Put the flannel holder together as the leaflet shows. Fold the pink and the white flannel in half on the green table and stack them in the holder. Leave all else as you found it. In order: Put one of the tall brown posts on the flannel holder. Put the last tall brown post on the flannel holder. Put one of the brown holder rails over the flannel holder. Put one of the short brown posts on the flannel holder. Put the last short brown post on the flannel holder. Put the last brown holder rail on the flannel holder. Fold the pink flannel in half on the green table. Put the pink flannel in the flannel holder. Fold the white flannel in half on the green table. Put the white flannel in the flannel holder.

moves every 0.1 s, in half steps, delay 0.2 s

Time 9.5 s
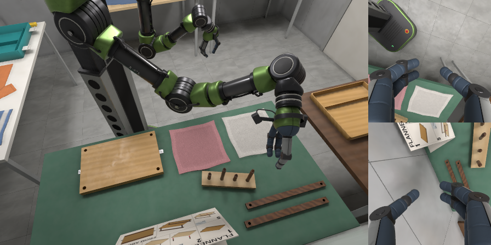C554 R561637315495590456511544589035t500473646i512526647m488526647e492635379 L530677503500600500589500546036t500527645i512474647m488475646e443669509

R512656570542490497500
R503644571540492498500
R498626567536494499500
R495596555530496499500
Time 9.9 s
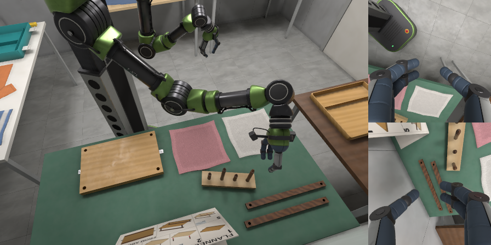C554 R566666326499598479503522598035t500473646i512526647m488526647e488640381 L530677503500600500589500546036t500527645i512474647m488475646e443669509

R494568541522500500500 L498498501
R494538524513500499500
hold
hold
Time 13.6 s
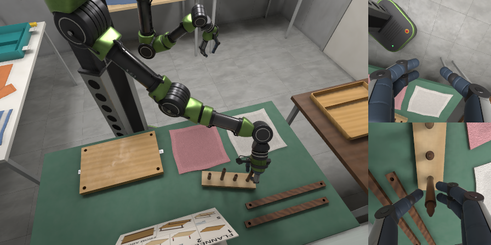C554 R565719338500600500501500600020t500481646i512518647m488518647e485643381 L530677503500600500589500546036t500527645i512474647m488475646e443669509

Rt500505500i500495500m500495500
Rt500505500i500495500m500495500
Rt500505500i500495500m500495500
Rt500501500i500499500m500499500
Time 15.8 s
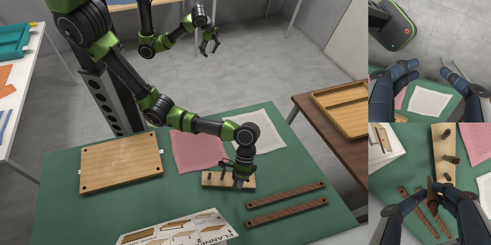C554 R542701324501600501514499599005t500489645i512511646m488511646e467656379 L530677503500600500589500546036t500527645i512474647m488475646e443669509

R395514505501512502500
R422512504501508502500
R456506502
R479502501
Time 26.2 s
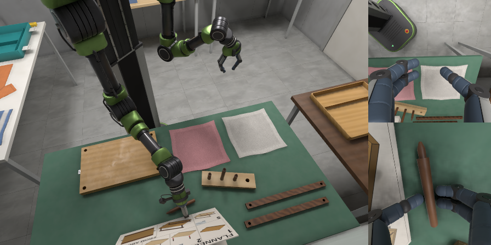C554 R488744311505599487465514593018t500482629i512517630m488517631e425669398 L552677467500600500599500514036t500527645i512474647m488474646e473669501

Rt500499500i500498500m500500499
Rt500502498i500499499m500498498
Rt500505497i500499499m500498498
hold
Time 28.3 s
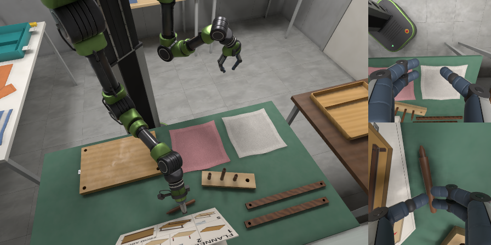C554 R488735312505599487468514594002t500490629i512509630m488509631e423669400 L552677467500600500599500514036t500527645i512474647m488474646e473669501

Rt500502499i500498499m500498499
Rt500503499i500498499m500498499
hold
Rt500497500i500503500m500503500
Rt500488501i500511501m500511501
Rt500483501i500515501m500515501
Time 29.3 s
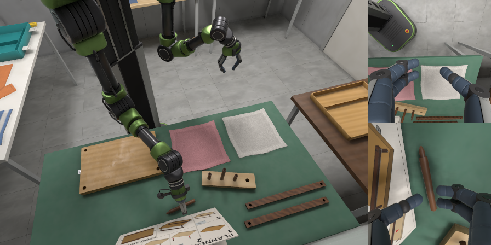C554 R488734312504599487469514594023t500479629i512519631m488519631e423669400 L552677467500600500599500514036t500527645i512474647m488474646e473669501

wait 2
R499516498500496500500
R500534496500494500500
R502542493500492500500
R502538493
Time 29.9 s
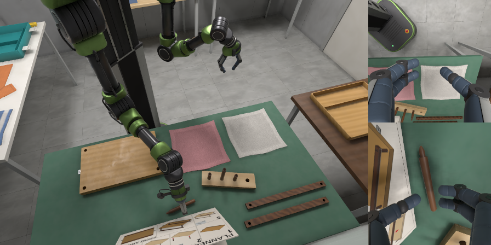C554 R488734312504599487468514594027t500478629i512521631m488521631e423669400 L552677467500600500599500514036t500527645i512474647m488474646e473669501

R500530496500496500500
R499524498
R497516503503498501500
R497510508508498503500
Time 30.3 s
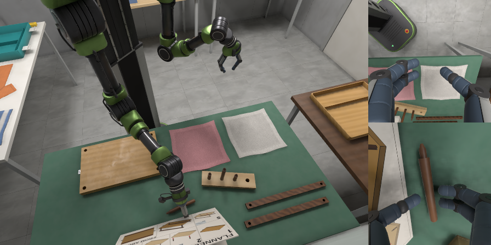C554 R488741311505599488465513593027t500478629i512521631m488521631e424669398 L552677467500600500599500514036t500527645i512474647m488474646e473669501

R495506510512500504500
R494504513515500505500
R494504513515500505500
R493504511513500506500m500501500
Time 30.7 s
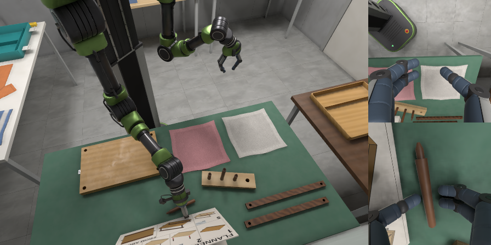C554 R488744312503600491464509593026t500478629i512521631m488521631e425669397 L552677467500600500599500514036t500527645i512474647m488474646e473669501

R495502508
R496502506505500502500
hold
hold
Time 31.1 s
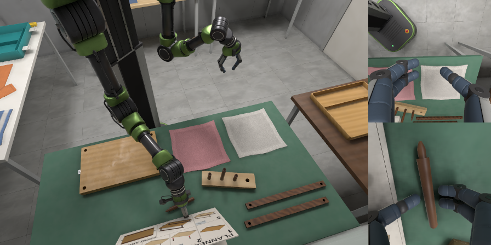C554 R487744313500600499464501593028t500477629i512521631m488521631e427668395 L552677467500600500599500514036t500527645i512474647m488474646e473669501

hold
Rt500505500i500495500m500495500
hold
Ri500495500m500495500
Rt500505500i500495500m500495500
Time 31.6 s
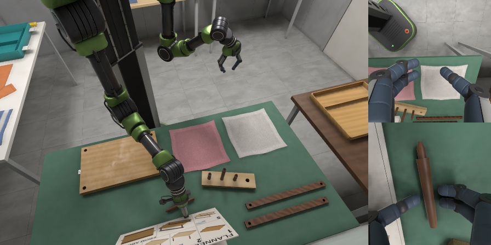C554 R487744313500600500464500593027t500477629i512521631m488521631e427668395 L552677467500600500599500514036t500527645i512474647m488474646e473669501

Ri500495500m500495500
Rt500505500i500495500m500495500
Rt500504501i500495500m500495500
Rt500500501i500499500m500499500
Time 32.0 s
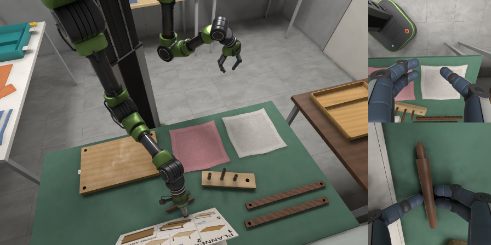C554 R487744313500600500464500593015t500482629i512514631m488515631e427668395 L552677467500600500599500514036t500527645i512474647m488474646e473669501

R498504505t500502499i500498499m500499499
Rt500503498i500498498m500498498
hold
Rt500504498i500497498m500497498
Rm500497499
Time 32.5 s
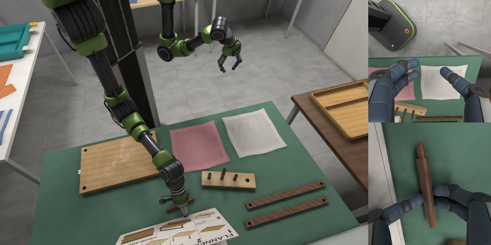C554 R487744313500600500464500593013t500483629i512512631m488513631e427668395 L552677467500600500599500514036t500527645i512474647m488474646e473669501

Ri500497499
hold
hold
R497496503500502500500
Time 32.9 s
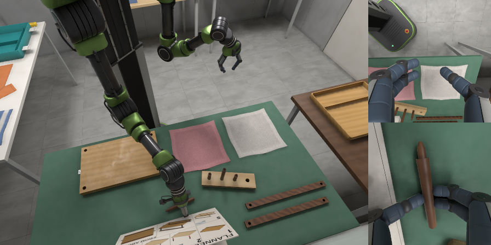C554 R487744313500600500464500593012t500483629i512512631m488513631e427668395 L552677467500600500599500514036t500527645i512474647m488474646e473669501

R497490503500504500500
R498482501500504500500
R498478501500506500500
R498476501500506500500
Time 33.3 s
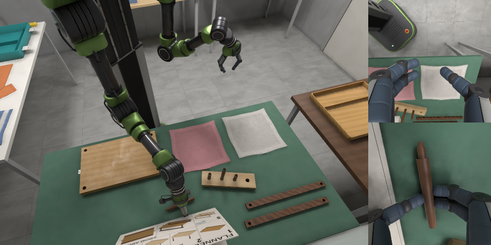C554 R487744314500600500465500594012t500483629i512512631m488513631e427668395 L552677467500600500599500514036t500527645i512474647m488474646e473669501

R498476501500508500500
R500474500500510500500
R500472500500512500500
R500470500500514500500
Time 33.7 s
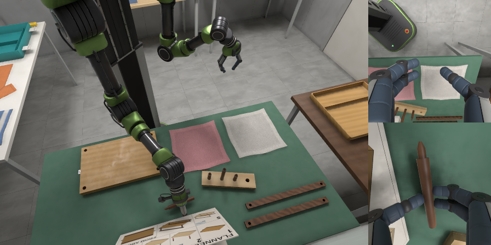C554 R487740314500600500469500595012t500483629i512512631m488513631e426669395 L552677467500600500599500514036t500527645i512474647m488474646e473669501

R499472503500512500500
R499480503500508500500
hold
hold
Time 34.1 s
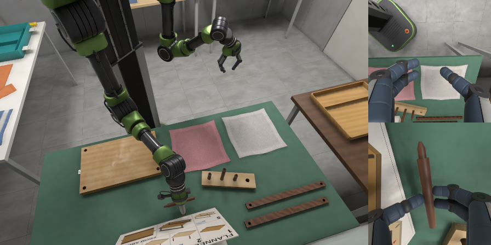C554 R487735314500600500476500597012t500483629i512512631m488513631e427669395 L552677467500600500599500514036t500527645i512474647m488474646e473669501

hold
R478492504501504508500
R452484508503508518500
R416474515504514533500
R389466518504516545500
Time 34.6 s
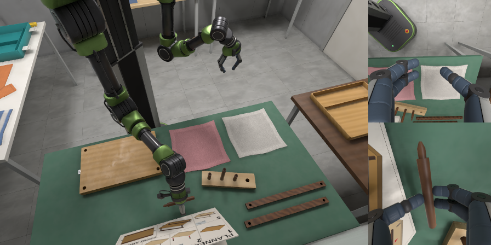C554 R486734314499600500478499597012t500483629i512512631m488513631e426669396 L552677467500600500599500514036t500527645i512474647m488474646e473669501

R369462522508520555500
R357458524507522559500
R353458524508524561500
R351458524509524563500
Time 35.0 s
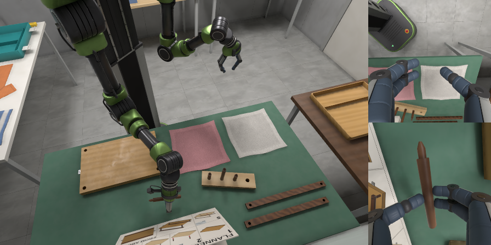C554 R468729317476597504488492599012t500483629i512512631m488513631e424669398 L552677467500600500599500514036t500527645i512474647m488474646e473669501

R351458524509524563500
R349458525509524563500
R349458525509524563500
R347458524509524563500
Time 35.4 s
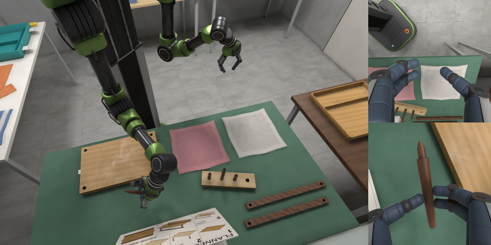C554 R442721321444582515506486599012t500483629i512512631m488513631e423669399 L552677467500600500599500514036t500527645i512474647m488474646e473669501

R347460524507522559500
R347460524507520557500
R347460526508520555500
R347462526508520555500
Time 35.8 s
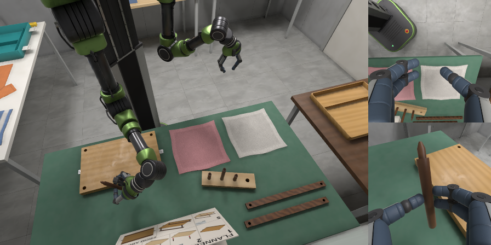C554 R415714326422556528525486596012t500483629i512512631m488513631e420669401 L552677467500600500599500514036t500527645i512474647m488474646e473669501

R357468522509520558500
R368478520508520561500
R389494516508518555500
R411512514505514543500
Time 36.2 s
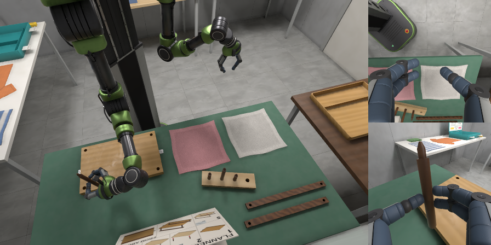C554 R389707330413527541541493591012t500483629i512512631m488513631e418670403 L552677467500600500599500514036t500527645i512474647m488474646e473669501

R442530509504508526500
R468538506
R486530503
R494516502
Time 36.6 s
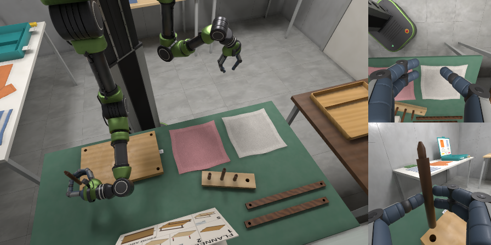C554 R373707333414501551551502586012t500483629i512512631m488513631e418669397 L552677467500600500599500514036t500527645i512474647m488474646e473669501

hold
hold
hold
hold
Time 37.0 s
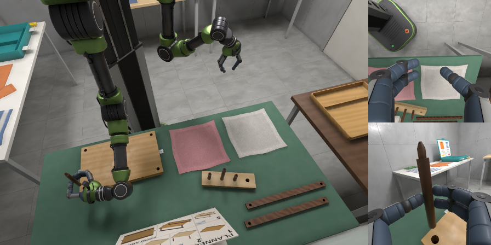C554 R371711333414500551550502586012t500483629i512512631m488513631e419669394 L552677467500600500599500514036t500527645i512474647m488474646e473669501

hold
hold
R497500503
hold
hold
R499498503
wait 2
R501514502
R501528502
R503538501
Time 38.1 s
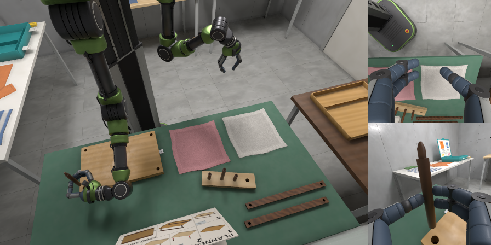C554 R371711333414500550550502586012t500483629i512512631m488513631e418669395 L552677467500600500599500514036t500527645i512474647m488474646e473669501

R503538501
R501532502500500500500
R499526503
R498520501
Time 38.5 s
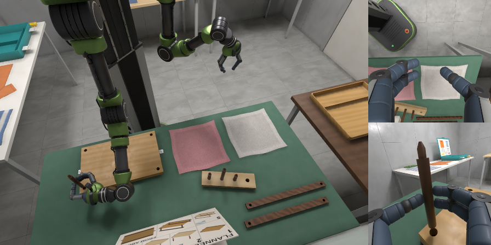C554 R371718333414499550550502586012t500483629i512512631m488513631e419668391 L552677467500600500599500514036t500527645i512474647m488474646e473669501

R499520503
R499522503
R500526500
R500528500
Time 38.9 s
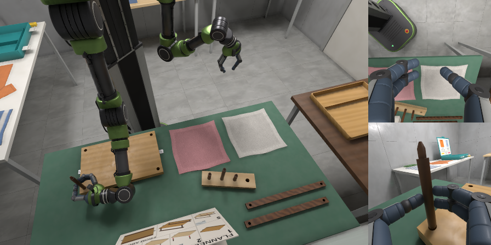C554 R371722333414499550550502586012t500483629i512512631m488513631e420668387 L552677467500600500599500514036t500527645i512474647m488474646e473669501

R498528501
R499520503
Rt500503500i500497498m500497498
hold
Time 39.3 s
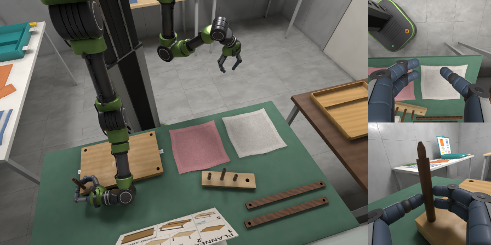C554 R371727333414499550550502586012t500483629i512512631m488513631e420666381 L552677467500600500599500514036t500527645i512474647m488474646e473669501

R499500503
hold
Rt500502499i500498499m500498499
Rt500501500i500499500m500499500
Rt500499500i500501500m500501500
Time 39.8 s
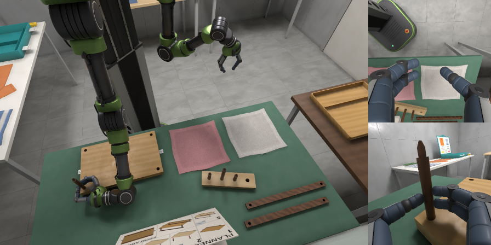C554 R371727333414499550550502586012t500483630i512512630m488512630e421666379 L552677467500600500599500514036t500527645i512474647m488474646e473669501

Rt500498500i500502500m500502500
Rt500496500i500504500m500504500
Rt500495500i500505500m500505500
Rt500490499i500512500m500512500
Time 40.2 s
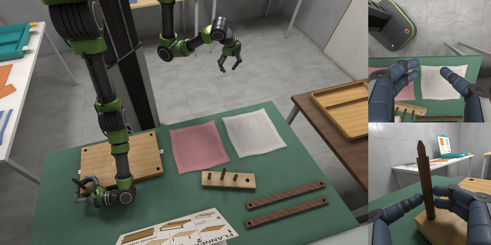C554 R371727333414499550550502586015t500482630i512513630m488514630e421666379 L552677467500600500599500514036t500527645i512474647m488474646e473669501

Rt500493499i500511500
hold
Rt500499500
hold
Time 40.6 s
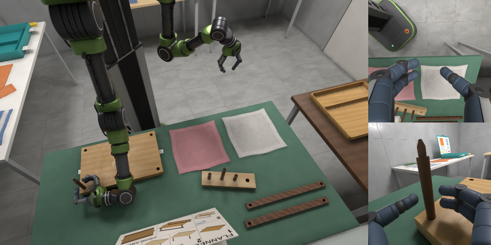C554 R371727333414499550550502586034t500473629i512524631m488524631e421666379 L552677467500600500599500514036t500527645i512474647m488474646e473669501

hold
hold
hold
hold
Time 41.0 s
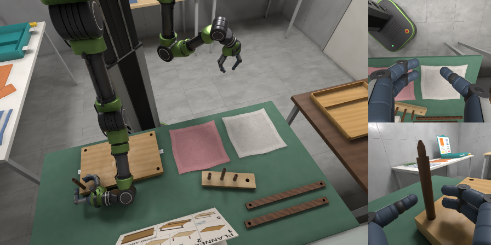C554 R371727333414499550550502586036t500473629i512526631m488526630e421666379 L552677467500600500599500514036t500527645i512474647m488474646e473669501

hold
hold
hold
hold
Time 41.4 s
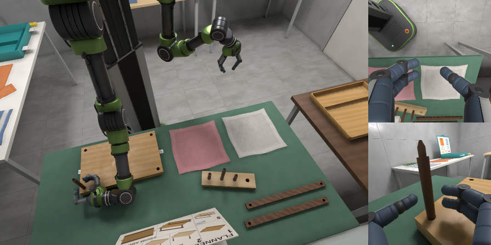C554 R371727333414499550550502586036t500473629i512526631m488526631e421666379 L552677467500600500599500514036t500527645i512474647m488474646e473669501

hold
R499478503
R499454503
R501434502
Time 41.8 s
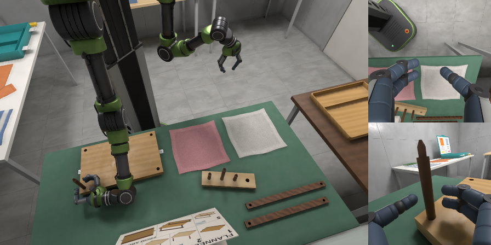C554 R371727333414499550550502586036t500473629i512526631m488526631e421666379 L552677467500600500599500514036t500527645i512474647m488474646e473669501

R506424500
R517418494
R529414487501500502500
R532422484
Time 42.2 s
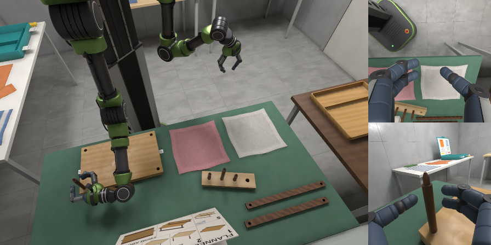C554 R372716333414500551551502586036t500473629i512526631m488526630e419668389 L552677467500600500599500514036t500527645i512474647m488474646e473669501

R529438485
R518462491
hold
hold
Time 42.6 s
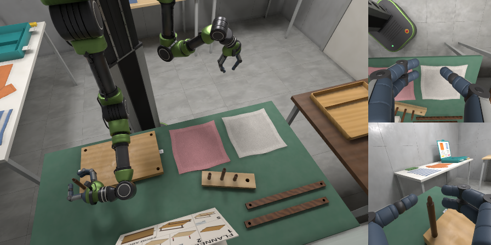C554 R377704330414500550550502586036t500473629i512526631m488526630e419669394 L552677467500600500599500514036t500527645i512474647m488474646e473669501

hold
hold
hold
hold
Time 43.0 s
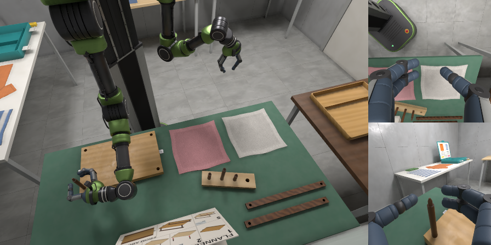C554 R378702330414499551550502586036t500473629i512526631m488526630e419669394 L552677467500600500599500514036t500527645i512474647m488474646e473669501

hold
Rt500498502i500502502m500502502
Rt500487510i500512510m500512510
Rt500470517i500529517m500529517
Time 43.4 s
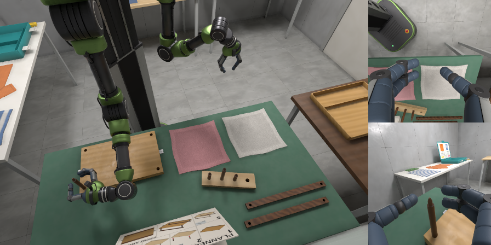C554 R378702330414499551551502586036t500473630i512526631m488526631e419669394 L552677467500600500599500514036t500527645i512474647m488474646e473669501

Rt500460514i500537514m500537514
Rt500466507i500532507m500532507
hold
Rt500490499i500512499m500511499
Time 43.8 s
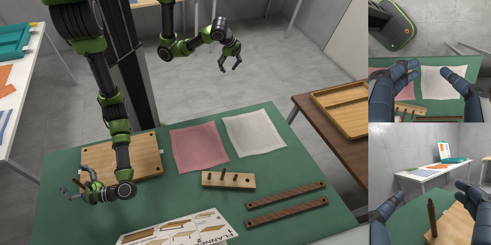C554 R378702330414499551551502586101t500440647i512558647m488558647e419669394 L552677467500600500599500514036t500527645i512474647m488474646e473669501

Rt500496499i500506499m500506499
hold
R511498502499500496500t500509500i500491500m500491500
R534496504498498490500t500512500i500488500m500488500
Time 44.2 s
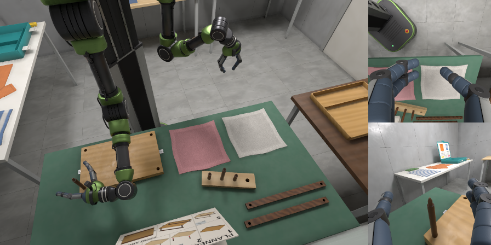C554 R378702330414499551550502586126t500425646i512574647m488573647e419669394 L552677467500600500599500514036t500527645i512474647m488474646e473669501

R569492508495494481500t500511500i500489500m500488500
R602490510493492471500t500510499i500490499m500489499
R629488513491490465500t500511500i500489500m500489500
R647486515489490459500t500511500i500489500m500488500
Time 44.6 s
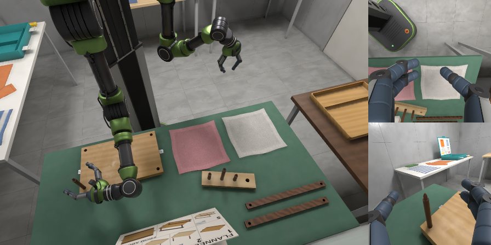C554 R386702330413506549549500587108t500437646i512562647m488561647e420669396 L552677467500600500599500514036t500527645i512474647m488474646e473669501

R656486516488490457500t500512500i500488500m500488500
R658486515489490455500t500511500i500489500m500488500
R658486515489488455500t500511500i500489500m500488500
R658486517489488455500t500512500i500488500m500488500
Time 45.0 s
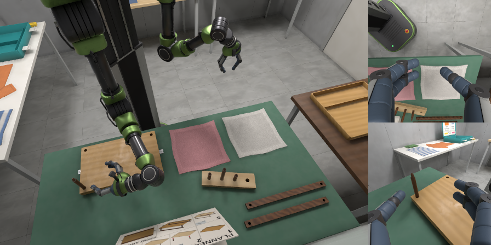C554 R411701332414530541542495591081t500450646i512548647m488547647e422669398 L552677467500600500599500514036t500527645i512474647m488474646e473669501

R658486517489490455500t500512500i500488500m500488500
R660486516489490455500t500512500i500488500m500488500
R659486515489490455500t500505500i500497500m500498500
R658486515489490455500t500510498i500493499m500493499
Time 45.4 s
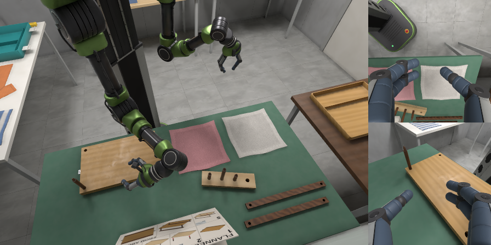C554 R439699334423555532533492594054t500463646i512535647m488534647e427668395 L552677467500600500599500514036t500527645i512474647m488474646e473669501

R658486515489490455500t500504500i500496500m500497500
R658486515489488455500t500509498i500492499m500493499
R658486515489488453500t500520494i500483496m500484496
R656488516491488452500t500504499i500497499m500497499
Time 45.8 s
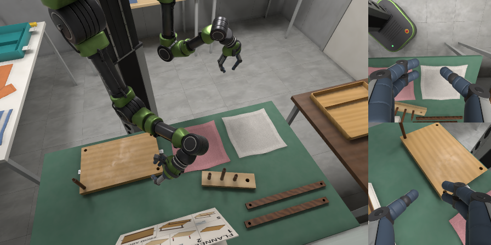C554 R467697336438575522524491597039t500472645i512529646m488528646e436666392 L552677467500600500599500514036t500527645i512474647m488474646e473669501

R655488514491490452500t500495502i500502501m500503501
R655488514489490455500
R655488514489488455500
R655488514489488455500
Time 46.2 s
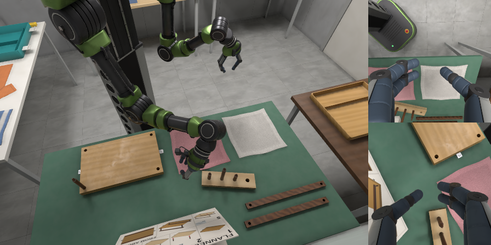C554 R495696338459590513514492599029t500477644i512523646m488523646e446664390 L552677467500600500599500514036t500527645i512474647m488474646e473669501

R651488514489488455500
R642488513490490457500
R622490512490490463500
R595492509493494471500
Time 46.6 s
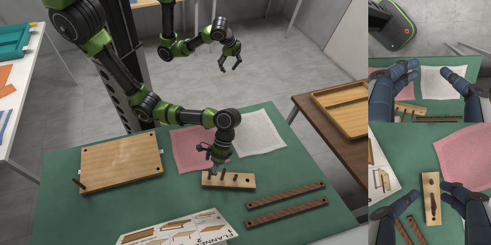C554 R523694339483598505505496600036t500473646i512525647m488526646e456660389 L552677467500600500599500514036t500527645i512474647m488474646e473669501

R562496505495496481500
R530498501498498488500
hold
hold
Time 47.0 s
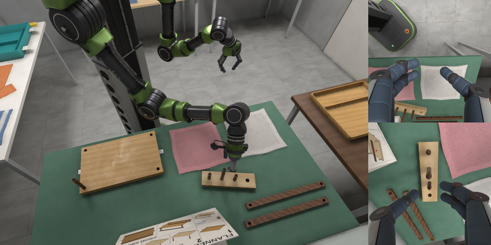C554 R539694341498600500501500600036t500473646i512526647m488526646e461657389 L552677467500600500599500514036t500527645i512474647m488474646e473669501

hold
hold
hold
R496498500
hold
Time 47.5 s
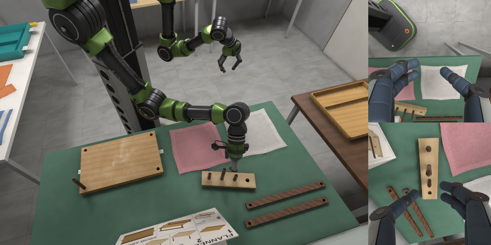C554 R540694340500600500501500600036t500473646i512526647m488526646e461657389 L552677467500600500599500514036t500527645i512474647m488474646e473669501

hold
hold
R485514499
R474534499
R472554500
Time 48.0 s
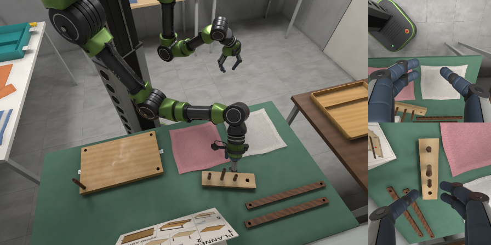C554 R539694340500600500501500600036t500473646i512526647m488526646e461657389 L552677467500600500599500514036t500527645i512474647m488474646e473669501

R479564501
R489568500
R496570500
R497568499
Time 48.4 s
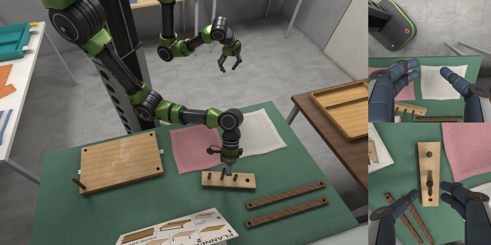C554 R536703340500600500501500600036t500473646i512526647m488526646e457659390 L552677467500600500599500514036t500527645i512474647m488474646e473669501

R498564501
R498554501
R498542501
R498526501
